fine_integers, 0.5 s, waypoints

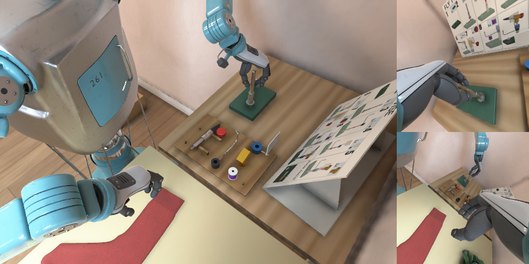R 387 -300 977, 0 0 -100, 38 93 0, 41, tips 15 19 124, 24 74 126, 6 75 125. L 529 182 903, 0 -1 -100, -93 -38 1, 18, tips 15 -31 124, 24 -63 125, 6 -63 125. Base. Camera 607 -470 1507, -24 56 -79, 95 31 -7
38707,-29952,97685,6035,30801,2,4060,1535,1892,12444,2390,7425,12560,600,7480,12538,52938,18244,90272,26004,-17461,7,1754,1496,-3058,12442,2390,-6273,12526,595,-6350,12540,0,0,0

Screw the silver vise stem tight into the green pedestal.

38702,-29944,97645,6067,30810,3,4073,1530,1919,12443,2387,7439,12560,603,7431,12541,52846,18276,90164,31389,-432,-105,1797,1495,-3049,12412,2370,-6339,12543,593,-6398,12478,3,0,0
